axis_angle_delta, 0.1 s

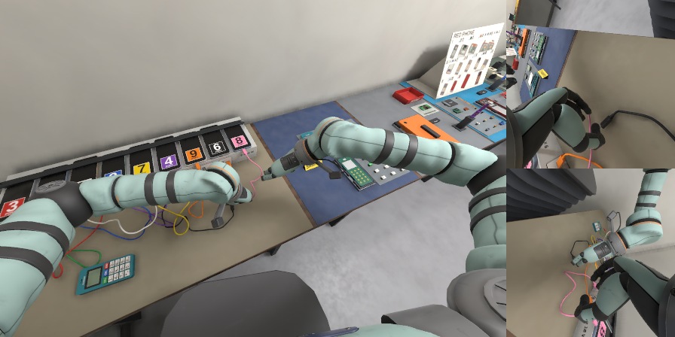R 429 -127 890, 37 10 -92, -26 97 0, 18, tips 14 18 90, 14 60 92, 5 37 63. L 399 -2 800, 21 37 -90, -16 93 34, 11, tips 14 -23 91, 14 -56 92, 5 -36 62. Base. Head -9 46. Camera 152 -14 1331, 57 -10 -82, -15 -99 2

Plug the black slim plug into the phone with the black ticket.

right position: 0.0 0.0 0.0; thumb: 0.0 0.0 0.0; index: 0.0 -0.1 0.0; middle: 0.0 0.0 0.0
left position: 0.1 0.2 -1.0; rotation: -0.25 -0.97 0.02 0.3; gripper: 1.2; thumb: 0.0 0.0 0.0; index: 0.0 0.0 0.0; middle: 0.0 0.0 0.0
base: 0.0 0.0 0.0
